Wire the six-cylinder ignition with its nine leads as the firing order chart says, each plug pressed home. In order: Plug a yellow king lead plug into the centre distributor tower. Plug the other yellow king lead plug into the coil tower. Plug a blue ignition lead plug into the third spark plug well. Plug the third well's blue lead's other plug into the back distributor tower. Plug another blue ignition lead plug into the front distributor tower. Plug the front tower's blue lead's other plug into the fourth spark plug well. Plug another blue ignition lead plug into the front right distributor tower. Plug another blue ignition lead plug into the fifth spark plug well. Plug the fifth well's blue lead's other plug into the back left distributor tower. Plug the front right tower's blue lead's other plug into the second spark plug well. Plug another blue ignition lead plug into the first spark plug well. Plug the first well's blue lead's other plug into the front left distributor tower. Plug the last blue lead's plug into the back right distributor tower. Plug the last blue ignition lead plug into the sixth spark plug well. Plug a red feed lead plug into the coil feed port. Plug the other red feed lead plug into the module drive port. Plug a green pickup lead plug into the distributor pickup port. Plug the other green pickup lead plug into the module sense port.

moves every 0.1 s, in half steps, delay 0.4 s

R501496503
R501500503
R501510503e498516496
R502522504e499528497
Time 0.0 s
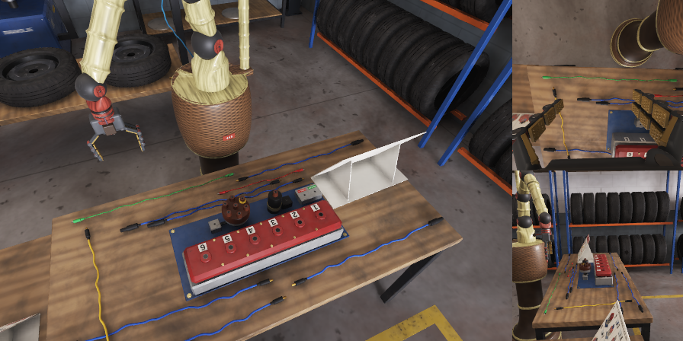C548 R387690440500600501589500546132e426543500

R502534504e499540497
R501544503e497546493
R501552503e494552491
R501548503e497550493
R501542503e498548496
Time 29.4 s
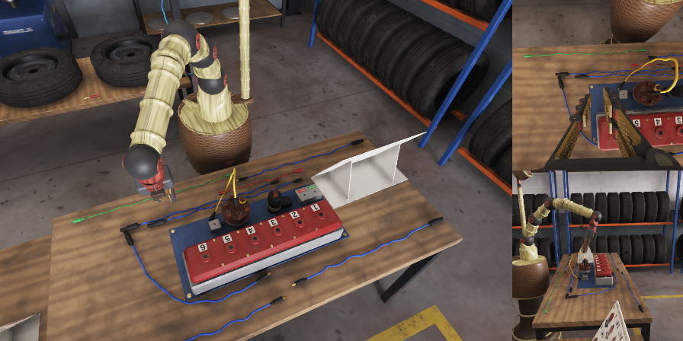C548 R437687391490593535592496538025e451596469

B493534500
R510490511 B491546500
B489555499
B488559499
B488559500
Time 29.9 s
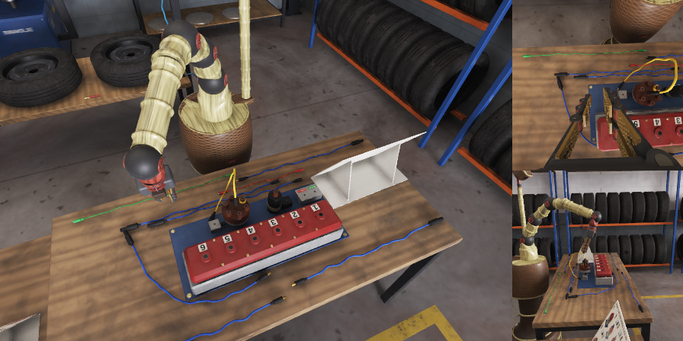C548 R438687392490593535592495538025e454596471

B489554500
B491545500
B494532500
B497517500
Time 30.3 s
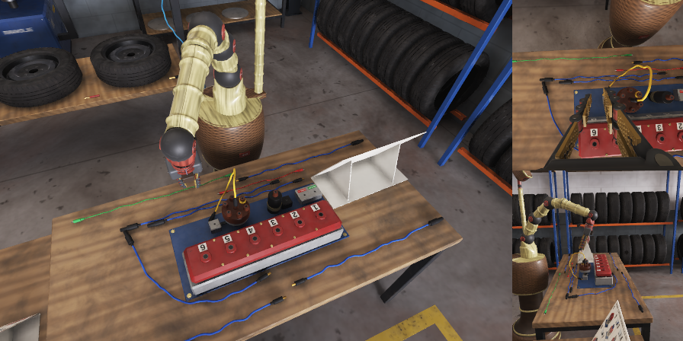C548 R456686407490593535592496538025e471595485

hold
hold
hold
hold
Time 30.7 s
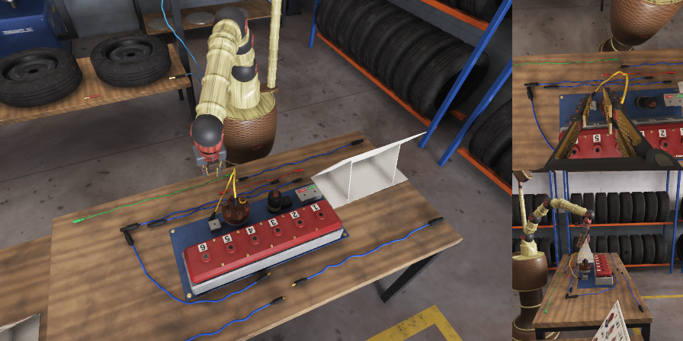C548 R471686419490593535592496538025e485596496

hold
hold
hold
hold
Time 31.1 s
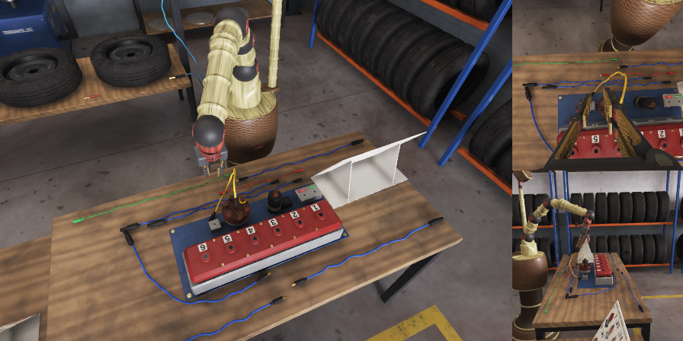C548 R471687419490593535592496538025e486596497

R497516515494508498500
R494536527487518494500
R482562531478534490500
R474578521467544488500
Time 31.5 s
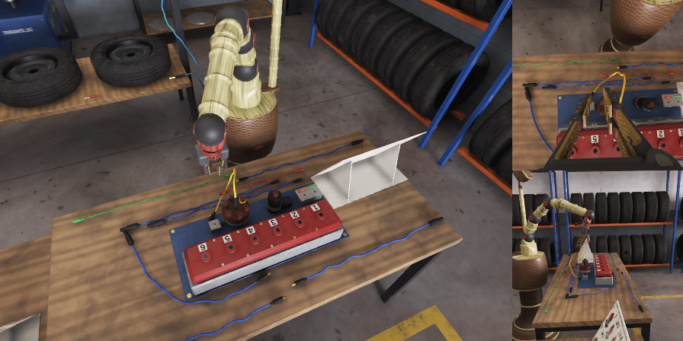C548 R472686419490593535592496538025e486596498

R468594513463550490500
R469600504462550492500
R473602497463550495500
R480598494462550499500
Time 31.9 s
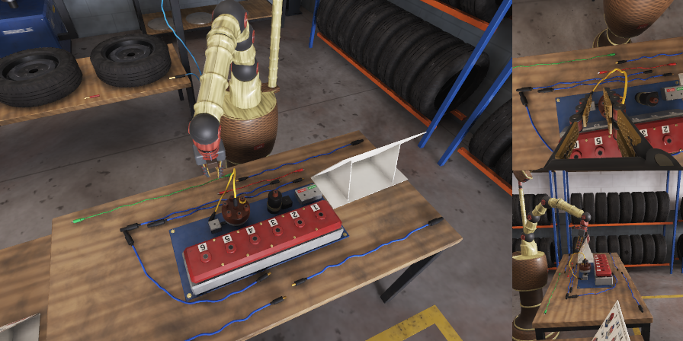C548 R470694423497596528596495526025e484592503

R487584494465546503500
R493568496471540505500
R498552496481526504500
R501538498489512502500
